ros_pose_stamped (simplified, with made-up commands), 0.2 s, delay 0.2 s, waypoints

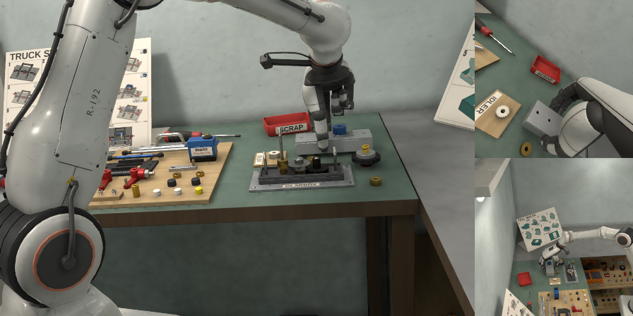R 699 -230 37, 2 -3 -100, 98 19 1, 52, tips 21 29 176, 34 102 178, 9 103 178, -14 60 80, -31 60 72. Base. Camera -377 -433 400, 88 33 -34, 31 -94 -11
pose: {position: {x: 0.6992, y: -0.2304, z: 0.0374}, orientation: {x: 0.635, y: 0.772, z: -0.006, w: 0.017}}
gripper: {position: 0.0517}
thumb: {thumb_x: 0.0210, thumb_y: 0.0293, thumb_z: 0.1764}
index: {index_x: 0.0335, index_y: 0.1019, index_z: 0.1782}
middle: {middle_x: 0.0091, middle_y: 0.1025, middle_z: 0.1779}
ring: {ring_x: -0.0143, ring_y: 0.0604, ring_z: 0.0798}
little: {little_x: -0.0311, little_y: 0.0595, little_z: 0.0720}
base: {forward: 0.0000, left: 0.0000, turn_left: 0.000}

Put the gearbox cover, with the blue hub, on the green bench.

pose: {position: {x: 0.6992, y: -0.2313, z: 0.0289}, orientation: {x: 0.636, y: 0.771, z: -0.005, w: 0.022}}
gripper: {position: 0.0369}
thumb: {thumb_x: 0.0246, thumb_y: 0.0646, thumb_z: 0.1672}
index: {index_x: 0.0315, index_y: 0.0839, index_z: 0.1742}
middle: {middle_x: 0.0078, middle_y: 0.0862, middle_z: 0.1725}
ring: {ring_x: -0.0144, ring_y: 0.0612, ring_z: 0.0790}
little: {little_x: -0.0305, little_y: 0.0595, little_z: 0.0718}
